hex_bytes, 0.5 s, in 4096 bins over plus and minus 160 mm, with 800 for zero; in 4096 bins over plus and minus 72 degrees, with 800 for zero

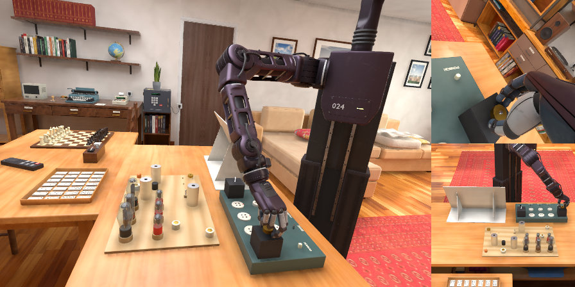R 162 349 492, 1 100 -1, 59 -1 -81, 28, tips 13 19 104, 20 60 105, 6 60 105, -8 34 56, -18 33 50. Base. Camera 1259, 2 28 96, 100 -8 0

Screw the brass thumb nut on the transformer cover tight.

8007FB80B8038092B5B118008008008057C88008007C1800800800800800800800800800800
